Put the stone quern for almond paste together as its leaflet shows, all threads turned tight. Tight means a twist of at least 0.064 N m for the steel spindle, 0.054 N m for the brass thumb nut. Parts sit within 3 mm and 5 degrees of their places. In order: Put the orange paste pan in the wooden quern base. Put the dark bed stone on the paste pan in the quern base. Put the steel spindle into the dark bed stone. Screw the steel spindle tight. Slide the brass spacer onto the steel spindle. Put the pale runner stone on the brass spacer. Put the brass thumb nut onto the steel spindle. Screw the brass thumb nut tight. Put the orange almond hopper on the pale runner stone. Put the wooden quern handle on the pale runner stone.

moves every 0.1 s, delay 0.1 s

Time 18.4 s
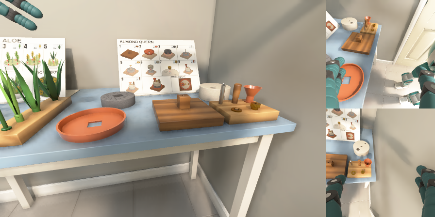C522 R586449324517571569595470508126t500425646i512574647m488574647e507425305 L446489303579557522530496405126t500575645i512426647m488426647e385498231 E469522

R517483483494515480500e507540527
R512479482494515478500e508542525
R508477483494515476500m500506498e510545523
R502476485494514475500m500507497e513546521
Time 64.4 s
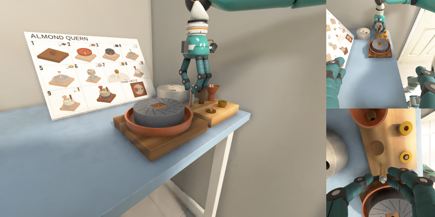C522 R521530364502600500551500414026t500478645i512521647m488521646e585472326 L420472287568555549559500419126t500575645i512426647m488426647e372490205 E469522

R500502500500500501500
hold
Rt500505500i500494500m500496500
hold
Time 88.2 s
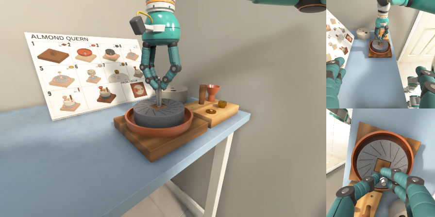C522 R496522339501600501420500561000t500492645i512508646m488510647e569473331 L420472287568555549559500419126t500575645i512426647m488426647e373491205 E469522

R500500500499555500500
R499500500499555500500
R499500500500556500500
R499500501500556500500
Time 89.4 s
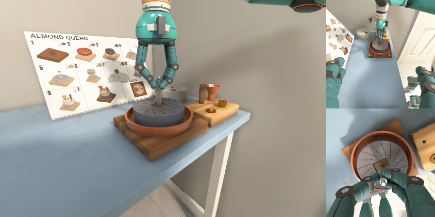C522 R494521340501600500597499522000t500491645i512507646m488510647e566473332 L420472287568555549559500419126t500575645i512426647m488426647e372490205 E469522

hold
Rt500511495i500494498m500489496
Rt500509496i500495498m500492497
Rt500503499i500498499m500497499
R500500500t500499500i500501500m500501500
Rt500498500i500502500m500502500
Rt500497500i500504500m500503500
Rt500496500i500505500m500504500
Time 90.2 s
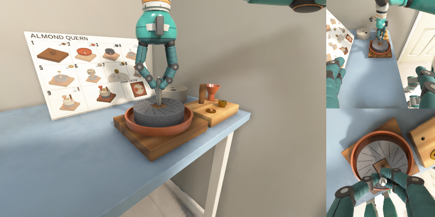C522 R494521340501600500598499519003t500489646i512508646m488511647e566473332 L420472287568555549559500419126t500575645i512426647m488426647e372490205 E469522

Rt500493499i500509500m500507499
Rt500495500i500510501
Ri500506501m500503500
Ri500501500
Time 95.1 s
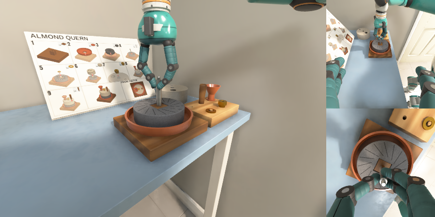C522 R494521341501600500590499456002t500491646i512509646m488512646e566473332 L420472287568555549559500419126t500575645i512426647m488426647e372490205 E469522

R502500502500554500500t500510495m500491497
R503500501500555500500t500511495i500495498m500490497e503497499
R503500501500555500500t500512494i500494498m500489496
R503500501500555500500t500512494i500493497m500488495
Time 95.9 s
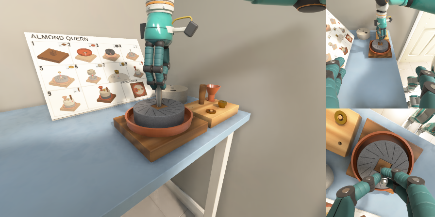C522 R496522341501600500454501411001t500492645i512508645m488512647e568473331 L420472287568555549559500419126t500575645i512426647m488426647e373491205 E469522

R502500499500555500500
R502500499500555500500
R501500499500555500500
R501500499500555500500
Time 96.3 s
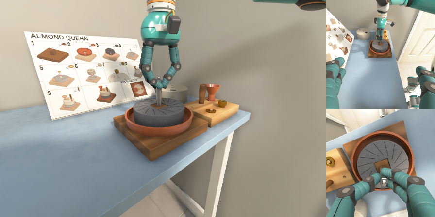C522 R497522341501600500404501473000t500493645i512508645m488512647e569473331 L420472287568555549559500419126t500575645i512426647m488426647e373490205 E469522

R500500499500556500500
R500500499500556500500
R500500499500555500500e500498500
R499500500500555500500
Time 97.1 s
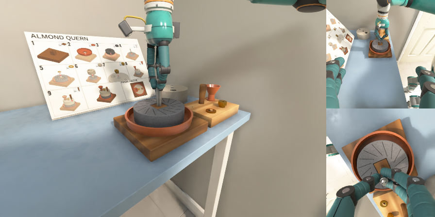C522 R495522339501600501470500595000t500492645i512508645m488512646e568473331 L420472287568555549559500419126t500575645i512426647m488426647e373490205 E469522

R500500502500556500500i500495498m500488495e499497500
R500500502500555500500
R500500502500555500500
R500500502500554500500
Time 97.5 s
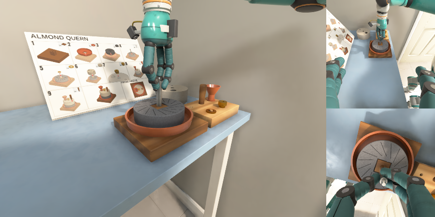C522 R494522339501600500558499582000t500492645i512508645m488511646e567473331 L420472287568555549559500419126t500575645i512426647m488426647e373490205 E469522

R500500502500547500500
R501500502500537500500
R501500501500522500500
hold
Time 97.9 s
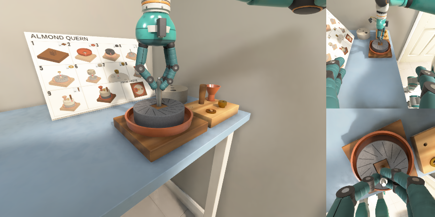C522 R494522340501600500595499532000t500492645i512508645m488511646e566474331 L420472287568555549559500419126t500575645i512426647m488426647e373490205 E469522

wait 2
Rt500506497i500498499m500494498
Rt500499500i500499500m500499500
Rt500499500i500502500m500502500
Rt500498500i500503500m500503500
Rt500497500i500505500m500504500
Rt500493500i500508501m500506500
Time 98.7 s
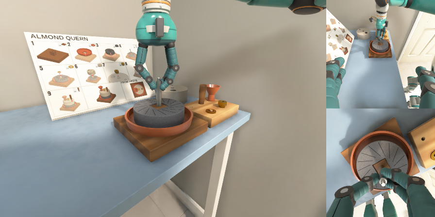C522 R494522340501600500598499520004t500489646i512508645m488513647e566474332 L420472287568555549559500419126t500575645i512426647m488426647e373491205 E469522

Rt500492500i500510501m500507500
Rt500495500i500508501m500503500
Ri500502501m500499500
Rm500498500
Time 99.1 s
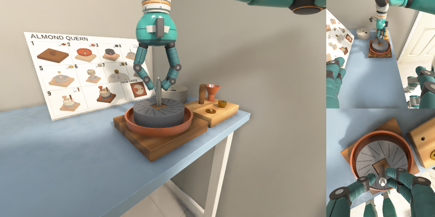C522 R494522340501600500598499520019t500482646i512518646m488519647e566474332 L420472287568555549559500419126t500575645i512426647m488426647e373491205 E469522

R501500500500492500500
R502500500500479500500
R503500500500464500500
R502500499500452500500e503496500
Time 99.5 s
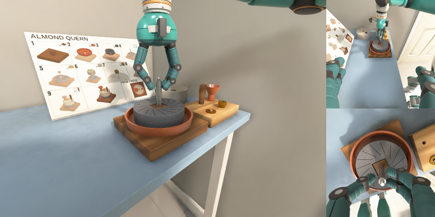C522 R494522340501600500594499534018t500482646i512517647m488517647e567474331 L420472287568555549559500419126t500575645i512426647m488426647e373491205 E469522

R501500499500445500500
R501499499500442500500
R501499499500442500500
R501500500500443500500
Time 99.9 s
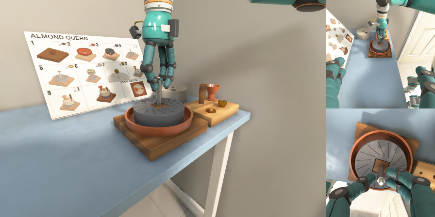C522 R495522340501600500553499585018t500482646i512517647m488517646e568473331 L420472287568555549559500419126t500575645i512426647m488426647e372490205 E469522

R501500500500443500500
R501500501500443500500e502497499
R502500501500443500500
R501500501501442500500
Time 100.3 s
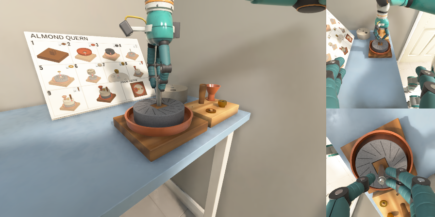C522 R496522340501600500461500592018t500482646i512517647m488517646e568473331 L420472287568555549559500419126t500575645i512426647m488426647e373490205 E469522

R501502501500442500500
R500500501500443500500
R500499501500443500500
R500500501501442500500e500497500
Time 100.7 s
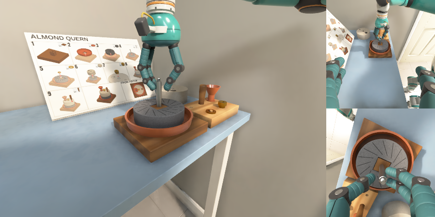C522 R496522340501600500405501531018t500482646i512517647m488517646e569474331 L420472287568555549559500419126t500575645i512426647m488426647e373491205 E469522

R500500502501442500500
R499500502500443500500
R499500501500443499500
R499500500500443500500
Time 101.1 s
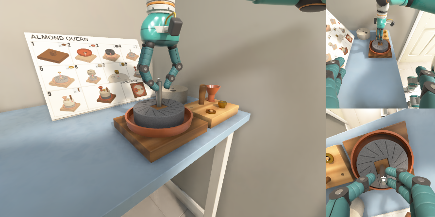C522 R496522341500600500414501449018t500482646i512517647m488517646e569473331 L420472287568555549559500419126t500575645i512426647m488426647e373491205 E469522

R499500500500443500500
R499500501501443500500e499498501
R498500501501442500500
R498500500500442500500
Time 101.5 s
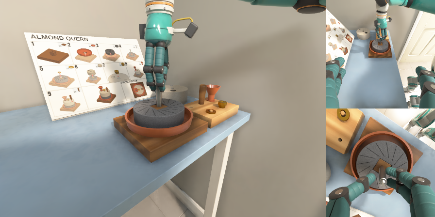C522 R495522341501600500482500402018t500482646i512517647m488517646e568473331 L420472287568555549559500419126t500575645i512426647m488426647e373491205 E469522

R498499499500443500500
R499500499500443500500
R499500499500447500500e499497500
R498500500500456500500
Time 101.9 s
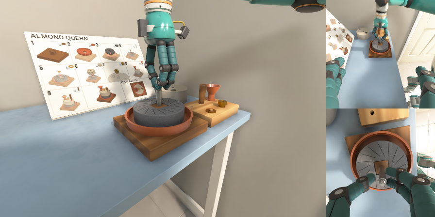C522 R495522341501600500562500422018t500482646i512517647m488517646e567473331 L420472287568555549559500419126t500575645i512426647m488426647e372490205 E469522

R498500500501471500500t500505500i500495500m500495500
R499501500500487500500
R500500500500496500500t500505500i500495500m500495500
Rt500505500i500495500m500495500
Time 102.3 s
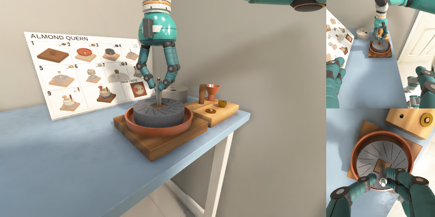C522 R494522341501600500590499457012t500485646i512514647m488514647e567473332 L420472287568555549559500419126t500575645i512426647m488426647e373490205 E469522

Rt500505500i500495500m500500499
Rt500505500i500495500m500501500
Rt500501500i500494500
Rt500506497i500495498m500493498
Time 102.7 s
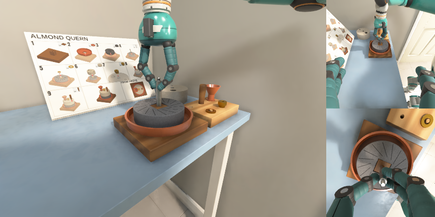C522 R494522341501600500591499458005t500489646i512510647m488514647e567473332 L420472287568555549559500419126t500575645i512426647m488426647e373490205 E469522

R500500500t500511495i500493496m500488496
Rt500512494i500493496m500487496
R500500500500508500500t500512494
R500500501500522500500m500488495
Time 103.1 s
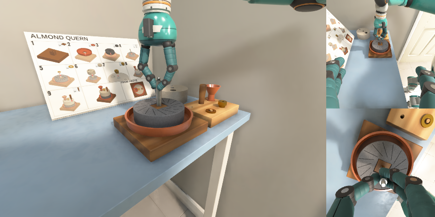C522 R494522341501600500591499458001t500491645i512505645m488512647e567473332 L420472287568555549559500419126t500575645i512426647m488426647e373490205 E469522

R501500501500537500500
R502499502500549500500m500487495
R502499502500555500500
R502499501500557500500t500513493m500486494e504497499
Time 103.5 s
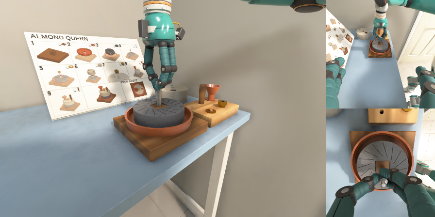C522 R495522342501600500559499419000t500492645i512505645m488512647e567473331 L420472287568555549559500419126t500575645i512426647m488426647e372490205 E469522

R502499501500557500500t500514493i500495498m500484494
R502499501500557500500t500516492i500494497m500483493
R502499500500558500500
R503499500500558500500i500491496m500485494
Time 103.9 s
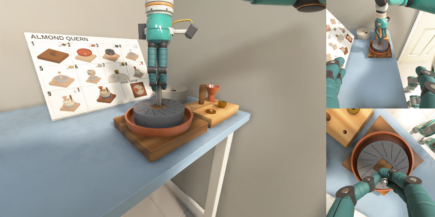C522 R496522342501600500479500402000t500493645i512504645m488512647e568473331 L420472287568555549559500419126t500575645i512426647m488426647e373491205 E469522

R502499499500557500500
R502499499500557500500t500512494i500493497m500486494e502497500
R501499498500558500500t500510495i500495498m500488495
R500499498500558500500t500512494i500495498m500486495
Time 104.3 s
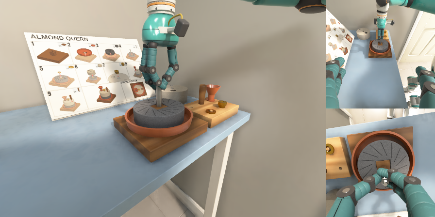C522 R497522341501600500413501451000t500494644i512501644m488512647e569473331 L420472287568555549559500419126t500575645i512426647m488426647e373491205 E469522

R499499498500558500500t500513493i500495497m500484494
R499499499500558500500
R498499500500558501500t500514493i500496497m500483493
R498499500500558501500e499497500
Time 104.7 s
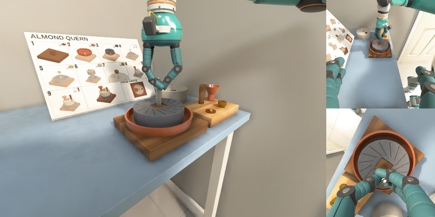C522 R497522340501600501406501534000t500494644i512499643m488512647e569473331 L420472287568555549559500419126t500575645i512426647m488426647e372490205 E469522

R498499501499558500500t500512494i500499499m500486494
R498499502499558500500t500502498i500508502m500494497
R498499502500559501500t500490501i500518504m500503499
R498500503500559500500t500487501i500519503m500506499
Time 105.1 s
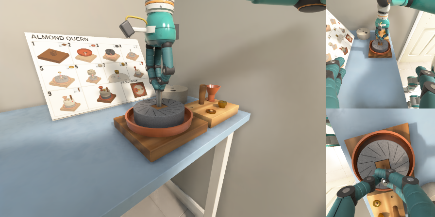C522 R496522339501600500454500589000t500494644i512498643m488513647e568473331 L420472287568555549559500419126t500575645i512426647m488426647e373491205 E469522

R499500502499558500500t500486501i500522504m500506499
R500500502499558500500t500492501i500519503m500505500e500498500
R499500501500558500500t500497500i500508501m500502500
R498500501500557500500i500501500
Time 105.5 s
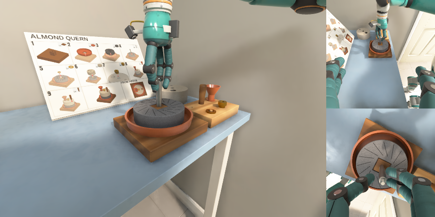C522 R495522339501600500547499588023t500479645i512520647m488519646e567474331 L420472287568555549559500419126t500575645i512426647m488426647e373491205 E469522

R498501501500552500500t500501500i500496500
R499500502500544500500
R499500502500530500500
R500500501500514500500
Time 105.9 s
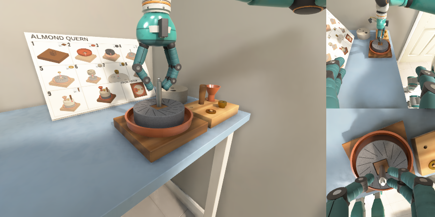C522 R494522340501600500595499531023t500480645i512520647m488519646e566474331 L420472287568555549559500419126t500575645i512426647m488426647e373491205 E469522

hold
hold
R500492499 L500495500
R500483500 L500488500
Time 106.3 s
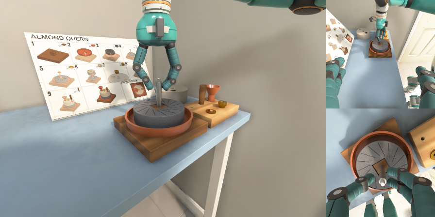C522 R494522340501600500598499519022t500480646i512519647m488519646e566474331 L420472287568555549559500419126t500575645i512426647m488426647e373491205 E469522

R499475500 L500478500
R497471499e496478501 L500473500
R484469499e484471502 L500477499
R470470498e470471502 L500485499
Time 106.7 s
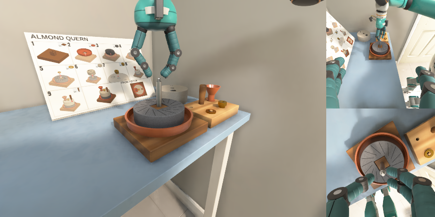C522 R493512340501600500598499519022t500480646i512519647m488519646e565468332 L420464287568555549558500419126t500575645i512426647m488426647e372485208 E469522

R457475497e457474501 L499492500
R450482497e452478498
R447488497e449486495
R447491497
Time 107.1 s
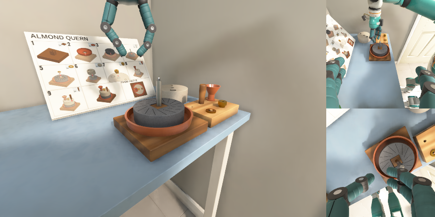C522 R477502339501600500598499519022t500480646i512519647m488519646e548457332 L420460287568556548558499419126t500575645i512426647m488426647e372482210 E469522

R447497496
R449499496
R460499497
R474500499
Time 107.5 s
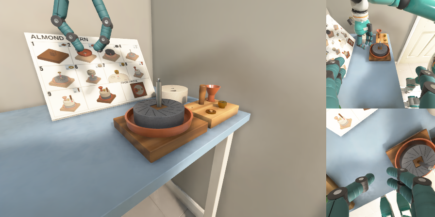C522 R454500338501600500598499519022t500480646i512519647m488519646e525456327 L420460287568555549559500419126t500575645i512426647m488426647e372483209 E469522

R488501500
hold
hold
R500500500
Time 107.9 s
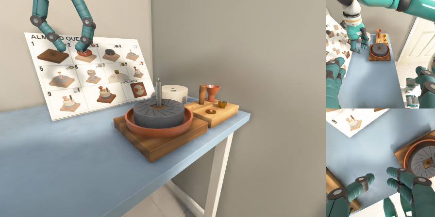C522 R447500338501600500598499519022t500480646i512519647m488519646e518455324 L420460287568555549559500419126t500575645i512426647m488426647e372483209 E469522

hold
B504499492
B511496478
B519493463
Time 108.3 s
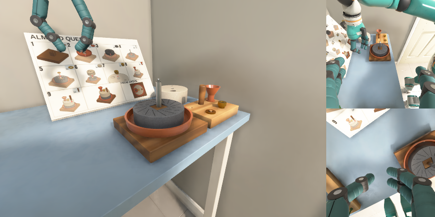C522 R447500338501600501598499519022t500480646i512519647m488519646e518456325 L420460287568555549559500419126t500575645i512426647m488426647e372483210 E469522

B526491450
B531489439
B535487432
B536487428
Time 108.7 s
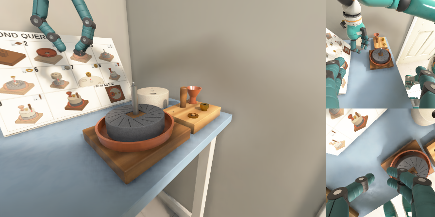C522 R447500338501600501598499519022t500480646i512519647m488519646e518456324 L420460287568555549559500419126t500575645i512426647m488426647e372483209 E469522

B536487429
B534487432
B530489440
B525491451
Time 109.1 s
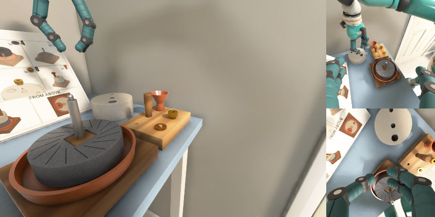C522 R447500338501600500598499519022t500480646i512519647m488519646e518456324 L420460287568555548558499419126t500575645i512426647m488426647e372482209 E469522

B518494464
B510496479
hold
hold
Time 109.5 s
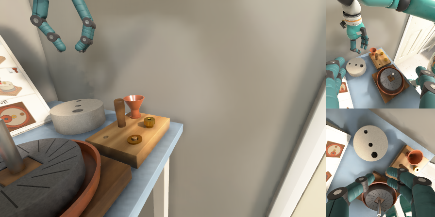C522 R447500338501600500598499519022t500480646i512519647m488519646e518455324 L420460287568556548558499419126t500575645i512426647m488426647e372482209 E469522

hold
hold
hold
hold
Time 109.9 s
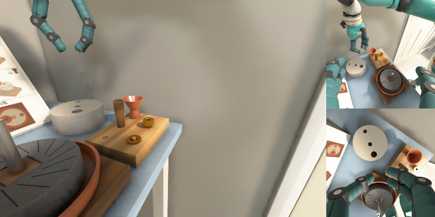C522 R447500338501600501598499519022t500480646i512519647m488519646e518456325 L420460287568555549559500419126t500575645i512426647m488426647e372483209 E469522

hold
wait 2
E501500
E514500
E542500
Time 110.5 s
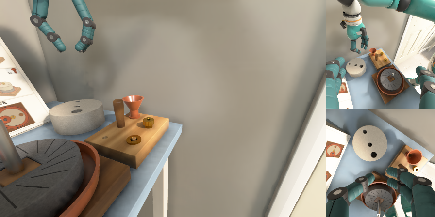C522 R447500338501600501598499519022t500480646i512519647m488519646e518456324 L420460287568555549558500419126t500575645i512426647m488426647e372483209 E469522

E576500
E603500
E615501
E608501
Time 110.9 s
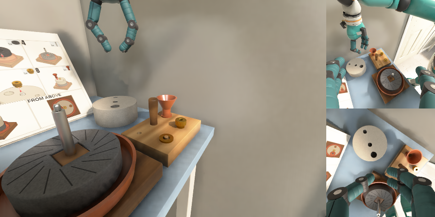C522 R476500347501600500600499493022t500480646i512519647m488519646e542456316 L438460304578555530536500407126t500575645i512426647m488426647e371483242 E484522

E583500
hold
hold
hold
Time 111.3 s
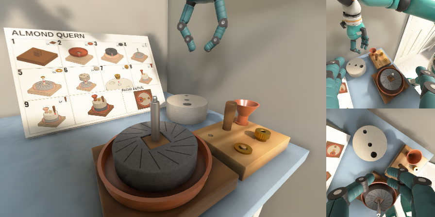C522 R521500346501600500590499457022t500480646i512519647m488519646e570455293 L469460321583555499499500400126t500575645i512426647m488426647e384483287 E505522

hold
hold
hold
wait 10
R500494500t500493500i500507500m500506500 L503503499496497502500t500493500i500507500m500507500
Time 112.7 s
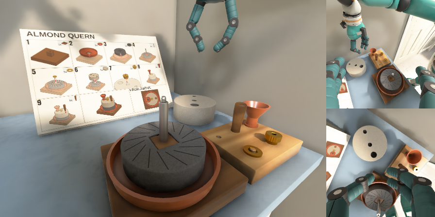C522 R526500345501600500588499453022t500480646i512519647m488519646e573456290 L473460322583555495495500400126t500575645i512426647m488426647e387483292 E508522

R500485500t500485500i500515500m500515500 L507507498490493503500t500488500i500512500m500512500
R500473500t500478500i500522500m500522500 L513512497481486506500t500488500i500512500m500512500
R500464499t500474500i500526500m500527500e491476497 L518516496474480509500t500491500i500511500m500511500
R500458499t500473500i500528500m500528500e489466494 L521519495471475511500t500493500i500511500m500511500
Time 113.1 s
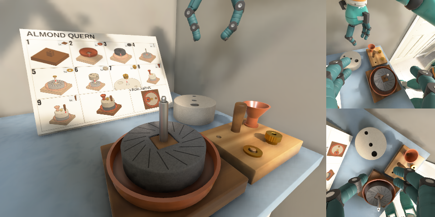C522 R526493345501600500588499453047t500467646i512531647m488531647e572452289 L476463321581559495506484401111t500564646i512437647m488437647e387481292 E508522

R500459500t500473500i500526500m500528500e487464492 L522521495469472511500t500495500i500511500m500511500
R500470500t500475499i500526499m500522500e488473494 L523522495469471511500t500495500i500511500m500511500
R499480500t500482499i500518499e492483495 L523522495471470511500t500494500i500511498m500511498
R500491500t500491500m500510499e496490497 L523523495472468511500t500492499i500511493m500511493
